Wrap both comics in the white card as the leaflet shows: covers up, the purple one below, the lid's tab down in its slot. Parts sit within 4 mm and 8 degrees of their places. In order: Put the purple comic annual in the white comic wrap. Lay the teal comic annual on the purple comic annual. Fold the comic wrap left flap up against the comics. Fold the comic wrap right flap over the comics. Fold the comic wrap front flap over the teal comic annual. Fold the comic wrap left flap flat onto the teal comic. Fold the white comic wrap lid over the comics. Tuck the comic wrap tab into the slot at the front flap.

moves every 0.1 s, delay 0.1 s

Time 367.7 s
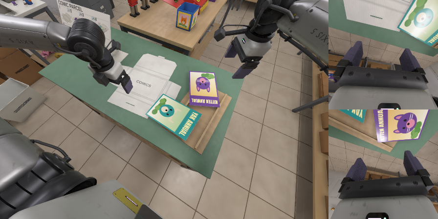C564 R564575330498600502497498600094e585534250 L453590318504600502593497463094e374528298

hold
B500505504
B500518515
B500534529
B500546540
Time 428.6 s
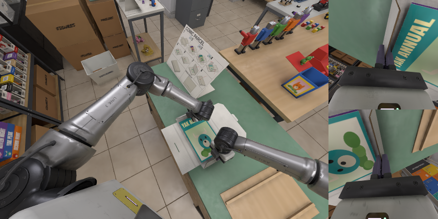C564 R571658254518591463540459418001e616575225 L539662320482591537540541418001e476584321

L499503501501500501500
R501499497504500502500 L499499501495500498500
R502496496509500504500 L499496502490500496500
R502493496513500506500 L499494502487499494500
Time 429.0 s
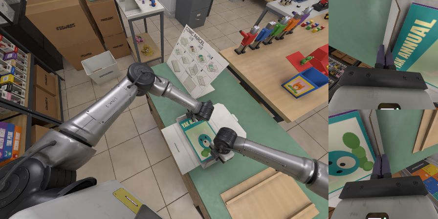C564 R571657254515594468541465416001e618574221 L539661320485594532540535416001e474584322

R502492497514500507500 L499493501486499494500
R501492498512500506500 L500493500487500494500
R500494499510500505540 L500495499490500495540
R500497499506500503540 L500497500495500498540
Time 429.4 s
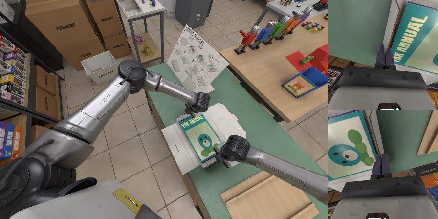C564 R571654253507599486543485411001e623573210 L539658320493599514543515411001e466584325

R500499499502500501540 L500499500499500499540
R500500500499500500540 L500500500500500500540
R500500501499500500539 L500500501500500501540
Re499497503 L500500500500500501534
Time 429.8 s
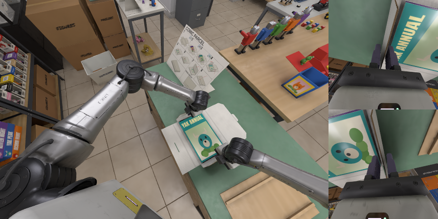C564 R571654253506599488543486411029e623573209 L539658320494599513543514411025e466584325

L500500500
hold
hold
R500500500 L500500500
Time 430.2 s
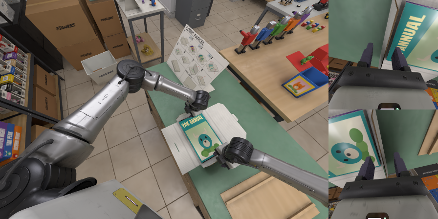C564 R571654253506599487543486411050e623572209 L539658320493599513543514411050e466584325

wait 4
R500500501
hold
hold
hold
R500489500503500501520 L500489500498500499520
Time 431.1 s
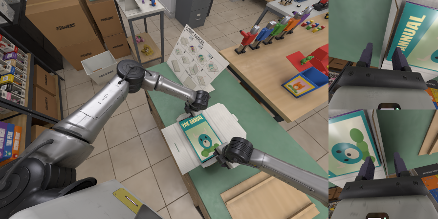C564 R571654253506599487543486411050e623572210 L539658320493599513543514411050e466584325

R501479499505499502540 L500478499497500498540
R504480499505494502540 L498472499496501498540
R507488499503489502540 L495474497496504498540
R507494499501485502540 L491483496498510499540
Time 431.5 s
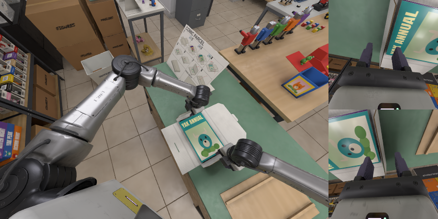C564 R573646253504600494551493414063e625568203 L538647320497600508541508409058e461579327

R506497500500483501500 L489493494500516499536
R507498500500481501500e501493496 L487498494502518499500
R508499500500481501500 L486500493502518500500
R508500500500482501500 L486500493502518500500
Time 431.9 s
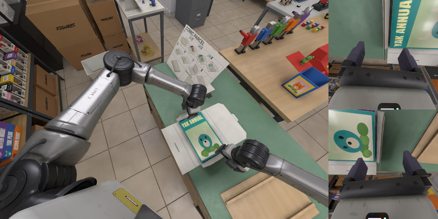C564 R576646253503600495572494431094e626566201 L533646317500600510517510402094e456577329

R508500499501482501500 L486500492501519500500
R508500499501482501500 L486500493502518499500
R508500500500482500500 L486501493502518499500e487494503
R508500500500481500500 L486500493502518500500
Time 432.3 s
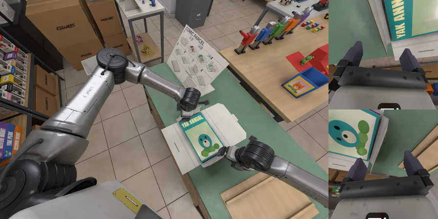C564 R579646253503600497588496453094e626566198 L527646314504599512490513401094e450576330

R508499500500482501500 L486499493501518500500
R508500499500482501500e501494495 L486500493501518500500
R508500500500482501500e501495495 L486500492502518499500
R508499500500482501500e501497494 L486500493502518499500
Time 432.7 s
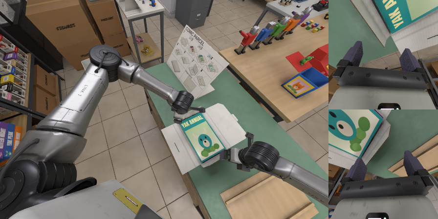C564 R583646253503600498598497479094e627564196 L521646311508599513464515408094e444574331

R508499500500482501500e501498494 L486500493502518500500
R508500500501482500500e501498494 L486499493502518500500
R508500500501482500500e501498494 L486500492501518500500
R507500499500482501500e501498494 L486501492501518500500
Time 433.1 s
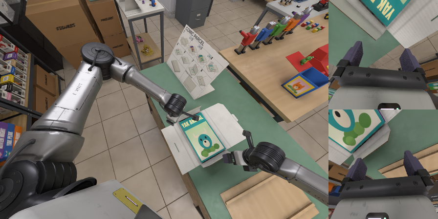C564 R586645252502600499600498506094e627563193 L515645307512598513440518422094e438572332

R507499499500481501500e501496494 L487502492502518499500
R508500500500481501500 L488503493502518499500
R508500500500482501500 L488504492502517499500
R508500500500482501500e501504493 L487509490502513499500
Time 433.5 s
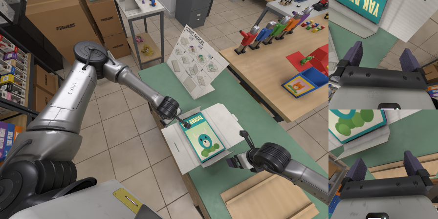C564 R589645252501600499594499534094e628562191 L509646304517598512422521441094e433572332

R507500500500482501500e502508490 L485515488502506498500
R506503499500483500500e501508494 L484525485503498496500
R506506499501485500500 L485532484504492495500
R504512500500491500500 L489529486503491496500
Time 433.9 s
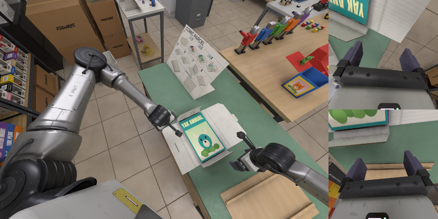C564 R592646252500600500583500556094e628565188 L503656298522596517423527442094e429581331

R503516501500497500500 L493521489502493497500
R501512501 L497511495501496498500
R500505500
hold
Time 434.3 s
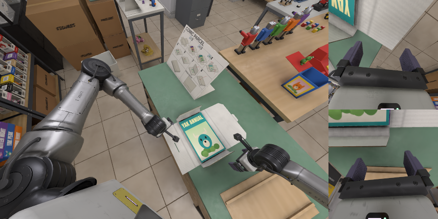C564 R593651252500600500581500558094e628567189 L501662295523595520428531438094e429587330

hold
hold
R498506503500500500488
R496512507500500500484
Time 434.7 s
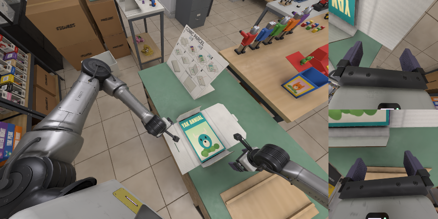C564 R593652253500600500581500558094e628568190 L501662295523595520428531438094e429587330

R492512513499500501500
R488508517498500503488
R487506519496500505500
R488506520495500508500
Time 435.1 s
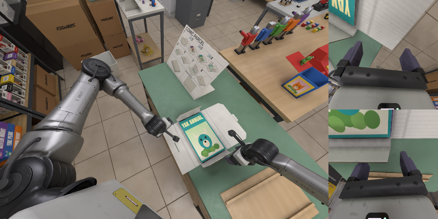C564 R588656259496600497581505558077e626570199 L501662295523595520428531438094e429587330

R489507520495500508500e493504526
R489509519495500507500
R490509518496500505500
R491510517497500504500
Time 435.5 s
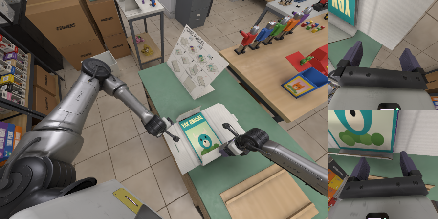C564 R584660267486598489580518557077e623573210 L501662295523595520428531438094e429587330

R493511515498500504500
R494513512498500503500
R496513508499500502500
R497512505
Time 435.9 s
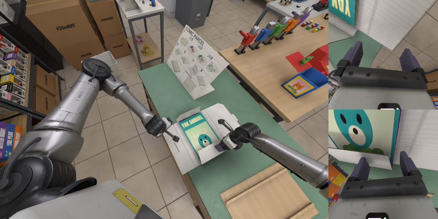C564 R581665273481597486579523557077e620578216 L501662295523595520428531438094e429587330

R499511503
R499509502
R500505501
hold
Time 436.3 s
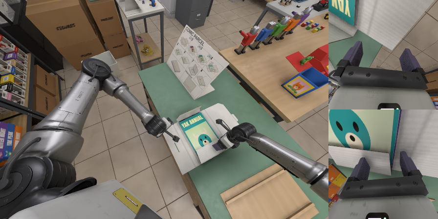C564 R581668274481597486579524557077e619580217 L501662295523595520428531438094e429587330

hold
hold
R499501498500500500494
R498502498500500500488
R497502497499500501500
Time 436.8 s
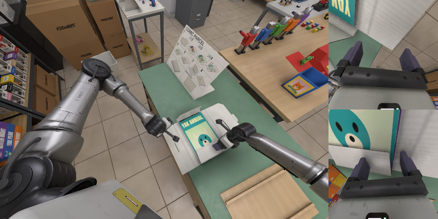C564 R581668274481597486579524557077e619580217 L501662295523595520428531438094e429587330

R496503496499500501484
R498503498499500501500
R500503498499500501500
hold
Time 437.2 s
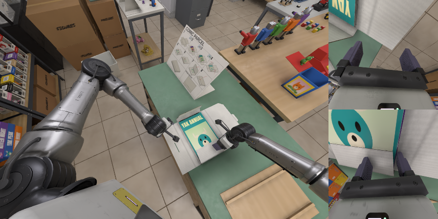C564 R579668273479596484579526556061e619581217 L501662295523595520428531438094e429587330

R499503497
hold
hold
R501502499501500498509
R503501500503500496521 L499502499
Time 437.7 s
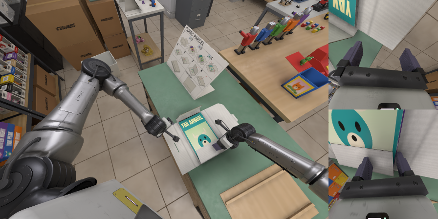C564 R579668273479597485579526556061e619581217 L501662295523595520428531438094e429587330

R505501502504499495500 L500508500
R507502503503499496533 L501515501501500500500e504507499
R507502503502500497500 L503519501501500499500e505510498
R506502503 L504518501501500499500
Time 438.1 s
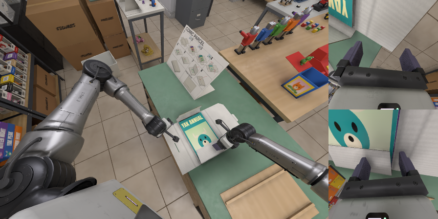C564 R581668274484598489580520557081e619580217 L501666296524595521428531438094e430590329

R502503501499500501500 L506512502502500498500
R500503500498500503500 L509505504503500497500
R500503500498500504500 L509499505503500496500
R500504500498500504500 L507494504504499495500
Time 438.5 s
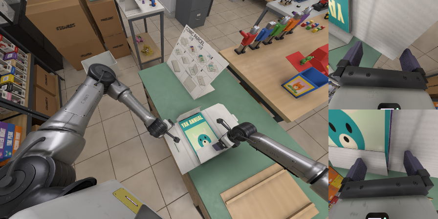C564 R582669275482597487579522557094e619581217 L505671297527593524429536439094e432593329

L503487503504498496500
R498505499499499501500 L502481502503498496500
L502476503502496497500
L502473505502495498500e499485504
